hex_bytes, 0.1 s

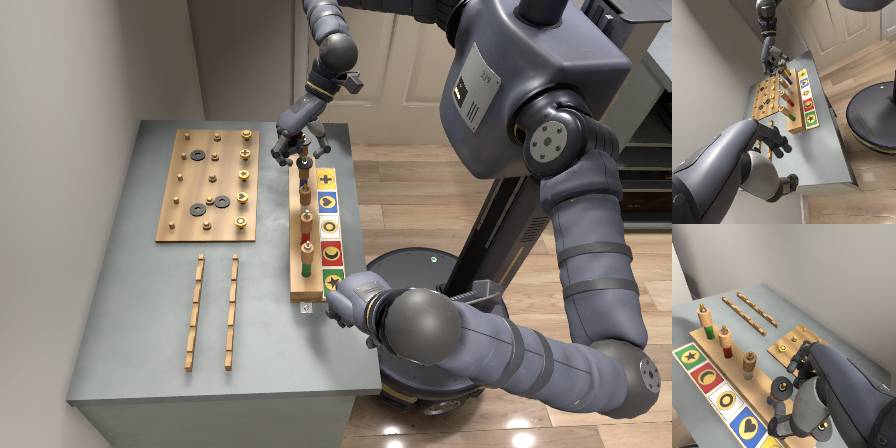R -8 712 736, 17 95 -27, -91 5 -41, 28, tips 16 17 107, 16 76 108, 6 44 74, -10 40 64, -22 40 58. L 90 625 331, 0 100 0, 41 0 -91, 31, tips 15 -24 124, 24 -70 125, 6 -70 125, -10 -40 66, -21 -39 60. Base. Camera 829, 6 77 63, 100 -8 0

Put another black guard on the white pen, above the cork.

82D7F977B800800800B54800800800800800800800800800800800800800800800800800800800800800AF5800800800800800800800800800800800800800800800800800800
